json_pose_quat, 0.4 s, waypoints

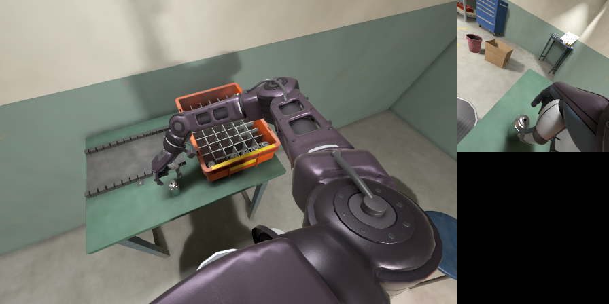R 440 -26 106, -24 4 -97, 17 99 0, 28, tips 13 11 104, 13 68 105, 5 36 62, -8 34 55, -18 33 50. Base. Head -33 56. Camera 111 -41 663, 47 -31 -83, -55 -84 0
{"arm": {"position": [0.440, -0.026, 0.106], "rotation": [0.124, -0.083, -0.989, -0.010], "gripper": 0.028, "thumb": [0.013, 0.011, 0.104], "index": [0.013, 0.068, 0.105], "middle": [0.005, 0.036, 0.062], "ring": [-0.008, 0.034, 0.055], "little": [-0.018, 0.033, 0.050]}, "base": [0.000, 0.000, 0.000], "head": [-0.579, 0.976]}

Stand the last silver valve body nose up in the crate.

{"arm": {"position": [0.442, -0.026, 0.066], "rotation": [0.121, -0.085, -0.989, -0.011], "gripper": 0.029}, "head": [-0.576, 0.976]}
